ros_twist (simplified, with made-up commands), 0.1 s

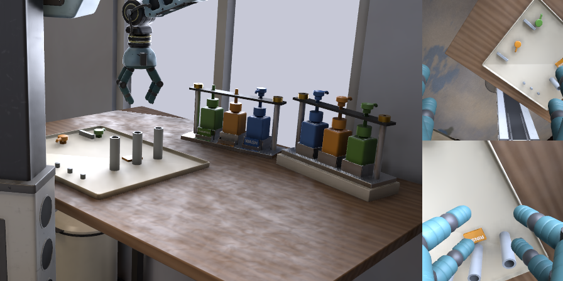R 442 -162 142, 0 -2 -100, 40 -91 2, 38, tips 19 -27 131, 19 27 131, -19 27 131, -19 -27 131. L 472 145 452, 0 0 -100, 0 -100 0, 112, tips 19 66 131, 19 -66 131, -19 -66 131, -19 66 131. Base. Camera -1075 -464 478, 96 7 -28, 9 -99 6

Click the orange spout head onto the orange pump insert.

right_twist: {linear: {x: -0.044, y: 0.238, z: -0.078}, angular: {x: 0.01, y: 0.01, z: 0.10}}
right_gripper: {position: 0.038}
right_thumb: {thumb_x: 0.000, thumb_y: 0.000, thumb_z: 0.000}
right_index: {index_x: 0.000, index_y: 0.000, index_z: 0.000}
right_middle: {middle_x: 0.000, middle_y: 0.000, middle_z: 0.000}
right_ring: {ring_x: 0.000, ring_y: 0.000, ring_z: 0.000}
left_twist: {linear: {x: 0.000, y: 0.000, z: 0.000}, angular: {x: 0.00, y: 0.00, z: 0.00}}
left_gripper: {position: 0.112}
left_thumb: {thumb_x: 0.000, thumb_y: 0.000, thumb_z: 0.000}
left_index: {index_x: 0.000, index_y: 0.000, index_z: 0.000}
left_middle: {middle_x: 0.000, middle_y: 0.000, middle_z: 0.000}
left_ring: {ring_x: 0.000, ring_y: 0.000, ring_z: 0.000}
cmd_vel: {linear: {x: 0.000, y: 0.000}, angular: {z: 0.00}}
